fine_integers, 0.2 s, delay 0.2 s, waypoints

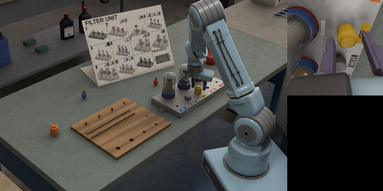R 86 -443 920, -12 -15 -98, -76 65 0, 38. Base. Camera 802 1040 1918, -26 -80 -55, -96 29 4
8560,-44284,91999,12420,-26898,1230,3846,0,0,0

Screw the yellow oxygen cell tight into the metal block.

8901,-43675,92052,17994,-23791,1788,3845,-16,-9,1
